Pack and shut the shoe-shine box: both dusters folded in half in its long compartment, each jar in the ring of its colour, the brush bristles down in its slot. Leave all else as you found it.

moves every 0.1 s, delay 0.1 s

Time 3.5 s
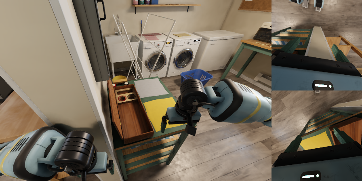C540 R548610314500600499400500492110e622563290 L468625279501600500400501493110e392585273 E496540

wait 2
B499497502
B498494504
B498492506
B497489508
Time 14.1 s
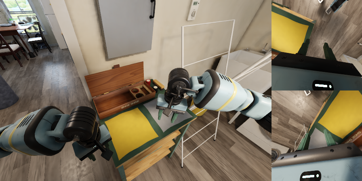C540 R538606326497600497404498528048e612563298 L470617294504600501425504434049e393577279 E496540

R487496517499514501500 L502489521500475499500e504488507
R486495518499515501500 L503488522500474498500
R486496517499515501500 L503489522499474498500
R486495517499514501500 L503489522499474498500
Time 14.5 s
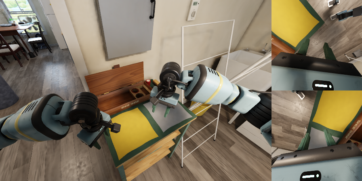C540 R532605334496600497413498549048e604562302 L471612304505600502456504410049e395573282 E496540

R486495517499514501500 L503489522500475498500
R486495517499514501500 L503488522500475498500e504487508
R486495517499515501500 L502488522500474498500e503483509
R486495517499515501500 L502488522499474498500e505489507
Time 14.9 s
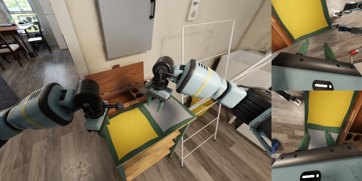C540 R525602342493600496428498570048e595561306 L472606315507600504500504400049e398567286 E496540

R486495517499514501500 L503489522499475498500e508494506
R486495517499514501500 L503488522499475498500
R487497516499513500500 L502490520499476498500
R490497513499511500500 L502492516499481498500
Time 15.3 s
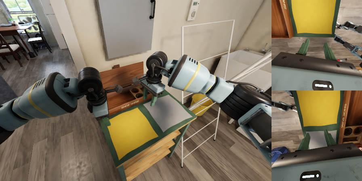C540 R519601349492600495443499582048e588560308 L473602324508600504533501406049e401566289 E496540

R493497509499508501500 L501494512500487498500
L501497506500493499500
R499499501501501500500
L501499500
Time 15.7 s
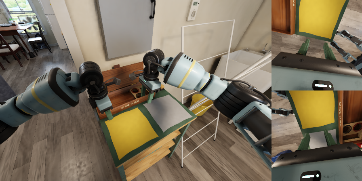C540 R517600352491599495451500587048e583559310 L474600328509599505549500413049e403565290 E496540

hold
hold
hold
R500504500499500500500 L500504500
R500511500e501510504 L500511500499500500500e499511503
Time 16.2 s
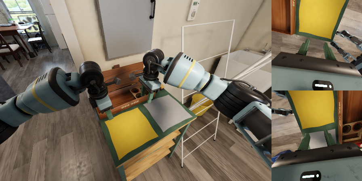C540 R517599352491599495451500587048e584558310 L474599328509599505549500413049e403565290 E496540

R500519500499500500500e504519507 L499518499e498521506
R501525499e505526509 L500523499499500500500e498528508
R500522501500500500500e505524508 L500522501500500500500e498527508
R500525500e504527507 L500526500e499530507
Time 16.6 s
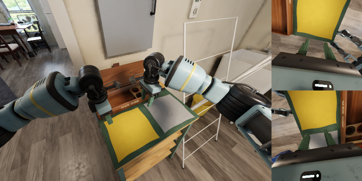C540 R517601347491599494451501587048e585560307 L474601323510599504549498413049e403567287 E496540

R500521500e503526506 L500522500e499528506
R500517500e503522506 L500517500e499524506
R500517500e503522505 L500517500e499523506
R500518500e502523505 L500518500e500523505
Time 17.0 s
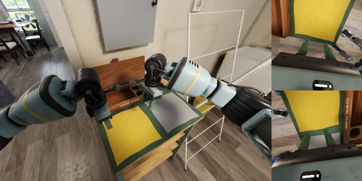C540 R518600341491599493451501587048e587560304 L475600317509599503549498413049e402568284 E496540

R500519500e502522504 L501519500e500524504
R500518500e502521504 L501518500501500500500e500522504
R500518500e502522503 L500519500e499523503
R500517500501500500500e501521503 L499518500e500522503
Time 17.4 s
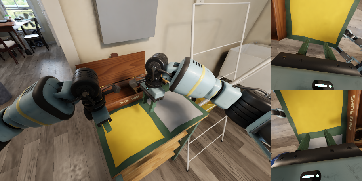C540 R518598337491599494451501587048e588559301 L475598313509599504549499413049e403567282 E496540

R500517501e502519503 L500517500e500520503
R500517501e501519503 L500517500e500520503
R500514500e501518503 L500515501501500500500e500519503
R500509500e501513503 L500509501e501514503
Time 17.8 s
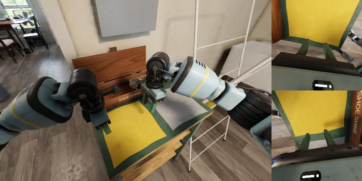C540 R518596334491599494451501587048e589559300 L475596310509599504549499413049e403567280 E496540

R500503500501500500500
hold
hold
R500502500
